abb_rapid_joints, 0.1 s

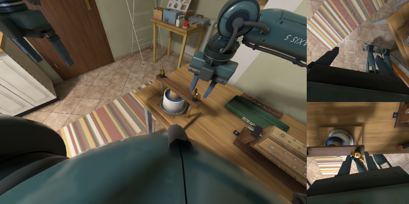R joints 97 34 -81 112 -79 100 -73, 389 -99 212, -1 0 -100, -47 -88 1, 40. L joints -5 112 25 109 117 -100 27, 350 396 301, 0 0 -100, 0 -100 0, 110. Torso joints 355. Base. Camera 104 14 476, 61 12 -79, 19 -98 0
T_ROB_R: MoveAbsJ [96.6,33.7,-80.6,111.7,-79.3,100.2,-72.7], vmax, fine, tool0;
T_ROB_R: g_MoveTo 39.9;
T_ROB_L: MoveAbsJ [-5.4,111.5,24.9,109.1,116.8,-99.7,27.2], vmax, fine, tool0;
T_ROB_L: g_MoveTo 110.0;
Set_torso [355.4];
Set_base [0.0,0.0,0.0];

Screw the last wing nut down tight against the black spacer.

T_ROB_R: MoveAbsJ [101.8,36.9,-81.0,111.2,-74.5,101.6,-75.4], vmax, fine, tool0;
T_ROB_L: MoveAbsJ [-5.4,111.6,25.0,109.2,116.9,-99.7,27.3], vmax, fine, tool0;
Set_base [0.1,0.0,0.0];
